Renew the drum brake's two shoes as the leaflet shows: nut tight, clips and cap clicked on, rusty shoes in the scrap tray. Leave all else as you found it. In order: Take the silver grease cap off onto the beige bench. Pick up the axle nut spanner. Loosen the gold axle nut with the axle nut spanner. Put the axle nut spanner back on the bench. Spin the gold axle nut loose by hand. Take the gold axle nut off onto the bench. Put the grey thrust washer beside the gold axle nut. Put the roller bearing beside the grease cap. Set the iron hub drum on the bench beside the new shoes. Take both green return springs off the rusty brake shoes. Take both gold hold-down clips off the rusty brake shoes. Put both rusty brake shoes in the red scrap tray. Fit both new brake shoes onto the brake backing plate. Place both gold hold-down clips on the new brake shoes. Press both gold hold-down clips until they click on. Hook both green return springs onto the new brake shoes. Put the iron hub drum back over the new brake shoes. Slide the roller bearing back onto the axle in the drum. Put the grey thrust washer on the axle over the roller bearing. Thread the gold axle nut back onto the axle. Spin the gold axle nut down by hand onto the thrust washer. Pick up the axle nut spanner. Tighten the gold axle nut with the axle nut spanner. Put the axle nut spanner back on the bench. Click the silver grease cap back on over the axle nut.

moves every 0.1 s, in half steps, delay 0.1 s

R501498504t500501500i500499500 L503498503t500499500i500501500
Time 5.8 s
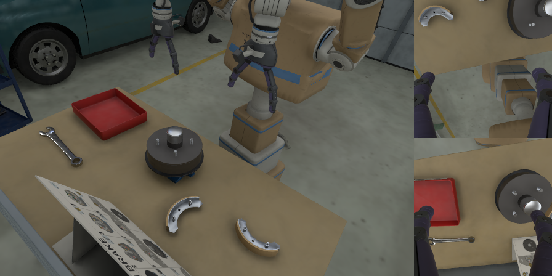C540 R471603466500600500566500425126t500426646i500574647e492531520 L538591403500600500434500575126t500575646i500426647e592522421

R502504523500486500500t500512500i500488500 L514508503500484500500t500488500i500512500
R501516551500462500500 L534526504500458500500i500512500e532504470
R498524578500442500500t500510499i500490499 L549542506500434500500t500490500i500511500e552506460
R498528592500432500500t500507499i500490499 L556546508500424500500t500493500i500511500e554516453
R498530598500428500500t500506500i500489500 L559548508500420500500t500494500i500511500e552528447
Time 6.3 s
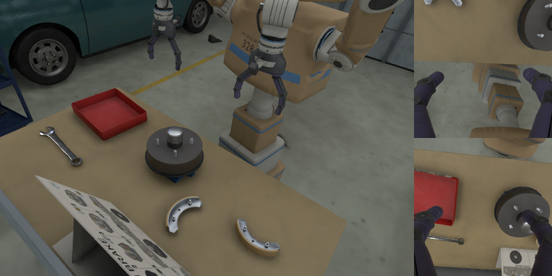C540 R471607477500600500585500447104t500439646i500560647e485529530 L545598404500600500413500549105t500561646i500440647e599523416

R499534599500426500500t500505500i500488500 L562552505500416500500t500495500i500511500e549534447
R499534599501426499500t500506500i500488500 L561552504500416500500t500494500i500511500
R499532599501424499500t500507500i500495500e463518581 L562552505500416500500t500493500i500509500
R496532599501424499500t500508500i500495500 L562552505500416500500t500492500i500504500
R496532599503426500500t500508500 L562552505500416500500t500492500i500503500
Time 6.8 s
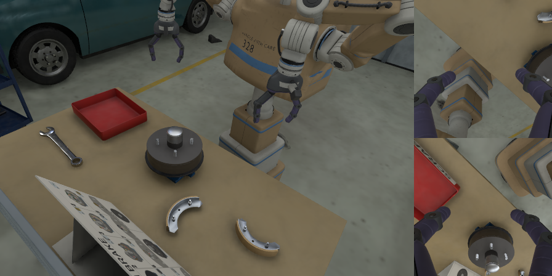C540 R470617504500600499598500518078t500451646i500545647e473531559 L562613405500600500404499471076t500550646i500456647e616533400

R498530592503430500500t500497500 L556546505500422500500t500502500
R500526582501436501500t500507500i500482498e479534569 L554544505501428499500t500494500i500517498
R501518557500454500500t500503500i500499500 L538530503501448499500t500498500i500501500
R500508530t500504500 L518514502500474500500t500496499i500497500
Rt500501500 Lt500498499
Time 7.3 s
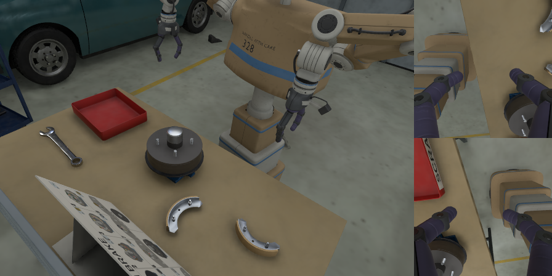C540 R469623521500600499580501560063t500457646i500536646e469537574 L572622405500600500431500428064t500544647i500463647e624540395

hold
hold
hold
L503496503
R503494503 L504494504
hold
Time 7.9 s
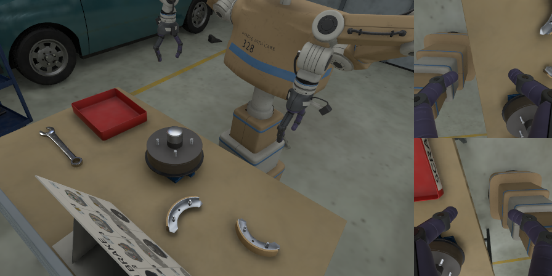C540 R469623521500600500580500560067t500457646i500542647e469537574 L572623405500600500431500427067t500542646i500458647e624540395

hold
hold
L501496501
R503486500e482516495 L501486501e492508488
R504468502e468522495 L501468501e488512478
R501454501e469510493 L501454501e489492483
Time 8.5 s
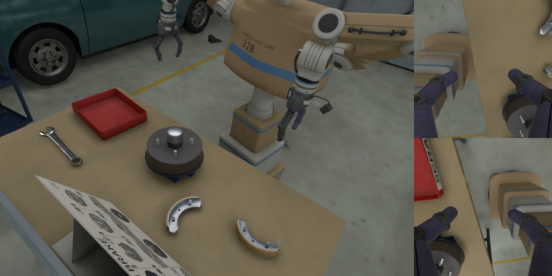C540 R469621521500600500580500560067t500457646i500542647e468538574 L572621405500600500431500427067t500542646i500458647e624541395

R500448503e483484494 L501448501e492466494
R501448501e495464494 L503448503e494454500
R503456503e497458494 L503456503e494456500
R503472503e499470493 L501472501e494470500
R501490501
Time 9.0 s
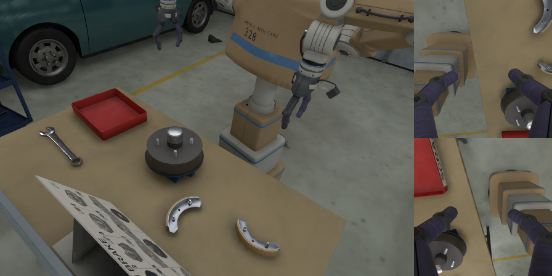C540 R469609522500600500580500559067t500457646i500542647e464532574 L572609406499600500431499427067t500542646i500458647e623532392

hold
hold
hold
hold
B502501504
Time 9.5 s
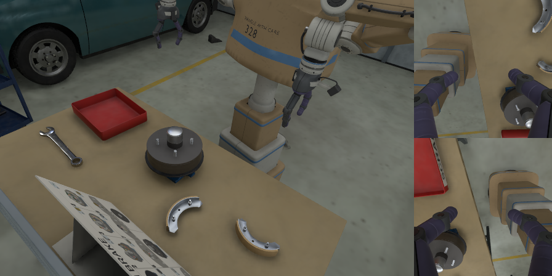C540 R469608521500600500580500559067t500457646i500542647e464532574 L572608405500600500431500427067t500542646i500458647e623532392

B508504516
B516509534
B524514551
B529517561
B531518564
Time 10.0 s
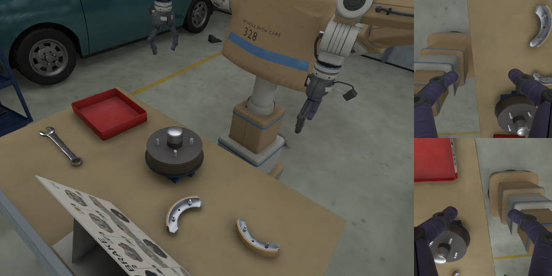C540 R466608497500600500572500569067t500457646i500542647e454532548 L583608396500600500441500419067t500542646i500458647e636532389

B528516558
B522513546
B512507527
hold
hold
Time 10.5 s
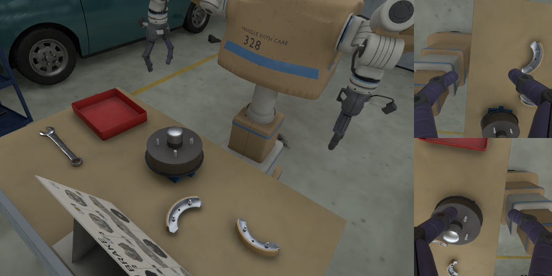C540 R467608472500600500562500579067t500457646i500542647e447532522 L597608387499600500453500412067t500542646i500458647e650532388

L498496505
hold
hold
hold
hold
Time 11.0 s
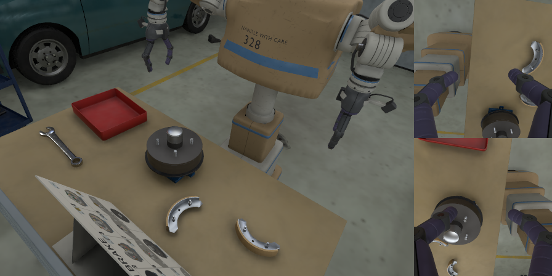C540 R466608472500600500562500578067t500457646i500542647e447532521 L596608387500600500453500412067t500542646i500458647e649532388

hold
hold
hold
E499501
E491512
E480526
